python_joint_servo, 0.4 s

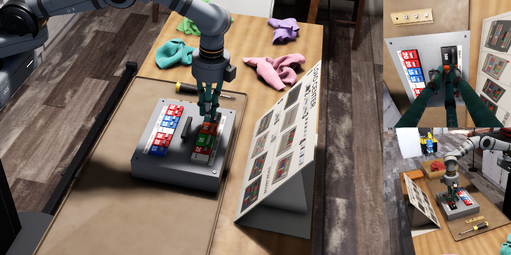R joints -46 41 61 55 -22 76 36, 661 152 954, 0 -1 -100, 80 61 0, 20. Torso joints 832. Base. Camera 836 -934 1837, -15 75 -65, 97 22 3
arm.servo_j([-0.802, 0.719, 1.062, 0.957, -0.378, 1.321, 0.637])
arm.gripper.move(0.020)
torso.move(0.832)
base.move(0.000, 0.000, 0.000)

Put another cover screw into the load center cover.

arm.servo_j([-0.823, 0.578, 1.020, 1.051, -0.352, 1.261, 0.130])
